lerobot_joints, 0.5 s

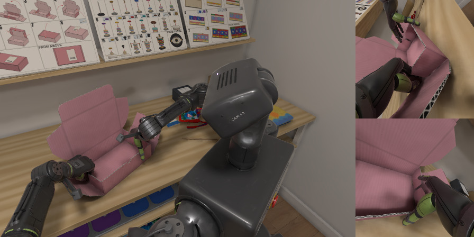R joints 89 27 -94 114 47 -101 110, 483 -91 807, 8 -3 -100, 90 -42 9, 96, tips 15 -13 123, 24 128 112, 3 139 114, -15 129 112, -31 105 102. L joints 73 48 -79 92 104 -45 -62, 546 128 778, 36 -12 -93, -3 99 -14, 0, tips 13 -41 124, 21 -53 126, 5 -54 125, -12 -56 121, -36 -73 111. Torso joints 265. Base. Camera -79 387 1466, 49 -66 -57, -80 -61 2
{"right_j1.pos": 88.5, "right_j2.pos": 27.2, "right_j3.pos": -94.3, "right_j4.pos": 114.2, "right_j5.pos": 47.4, "right_j6.pos": -101.2, "right_j7.pos": 109.9, "right_grip.pos": 100, "right_thumb_x.pos": 14.8, "right_thumb_y.pos": -12.7, "right_thumb_z.pos": 122.8, "right_index_x.pos": 23.9, "right_index_y.pos": 127.8, "right_index_z.pos": 112.4, "right_middle_x.pos": 3.3, "right_middle_y.pos": 139.1, "right_middle_z.pos": 114.5, "right_ring_x.pos": -14.8, "right_ring_y.pos": 128.9, "right_ring_z.pos": 111.9, "right_little_x.pos": -30.6, "right_little_y.pos": 105.5, "right_little_z.pos": 101.6, "left_j1.pos": 72.9, "left_j2.pos": 47.7, "left_j3.pos": -78.8, "left_j4.pos": 91.6, "left_j5.pos": 104.0, "left_j6.pos": -45.0, "left_j7.pos": -62.2, "left_grip.pos": 0, "left_thumb_x.pos": 13.2, "left_thumb_y.pos": -40.6, "left_thumb_z.pos": 123.6, "left_index_x.pos": 20.7, "left_index_y.pos": -52.9, "left_index_z.pos": 125.8, "left_middle_x.pos": 4.8, "left_middle_y.pos": -54.2, "left_middle_z.pos": 124.7, "left_ring_x.pos": -12.4, "left_ring_y.pos": -55.9, "left_ring_z.pos": 121.3, "left_little_x.pos": -35.5, "left_little_y.pos": -72.7, "left_little_z.pos": 111.4, "t1.pos": 265.4, "forward.pos": 0.0, "left.pos": 0.0, "turn_left.pos": 0.0}

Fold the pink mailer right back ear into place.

{"right_j1.pos": 89.6, "right_j2.pos": 27.4, "right_j3.pos": -93.1, "right_j4.pos": 114.4, "right_j5.pos": 48.7, "right_j6.pos": -102.1, "right_j7.pos": 109.1, "right_grip.pos": 100, "right_thumb_x.pos": 15.6, "right_thumb_y.pos": -11.6, "right_thumb_z.pos": 123.1, "right_index_x.pos": 23.7, "right_index_y.pos": 127.3, "right_index_z.pos": 112.8, "right_middle_x.pos": 3.9, "right_middle_y.pos": 138.9, "right_middle_z.pos": 114.8, "right_ring_x.pos": -14.8, "right_ring_y.pos": 129.0, "right_ring_z.pos": 111.8, "right_little_x.pos": -31.5, "right_little_y.pos": 108.1, "right_little_z.pos": 99.2, "left_j1.pos": 72.8, "left_j2.pos": 47.6, "left_j3.pos": -79.0, "left_j4.pos": 91.2, "left_j5.pos": 104.0, "left_j6.pos": -45.2, "left_j7.pos": -62.3, "left_grip.pos": 0, "left_thumb_x.pos": 17.0, "left_thumb_y.pos": -57.8, "left_thumb_z.pos": 116.5, "left_index_x.pos": 20.1, "left_index_y.pos": -43.7, "left_index_z.pos": 122.2, "left_middle_x.pos": 4.4, "left_middle_y.pos": -49.0, "left_middle_z.pos": 122.6, "left_ring_x.pos": -12.9, "left_ring_y.pos": -54.0, "left_ring_z.pos": 121.0, "left_little_x.pos": -35.5, "left_little_y.pos": -72.9, "left_little_z.pos": 111.4, "t1.pos": 265.4, "forward.pos": 0.0, "left.pos": 0.0, "turn_left.pos": 0.0}
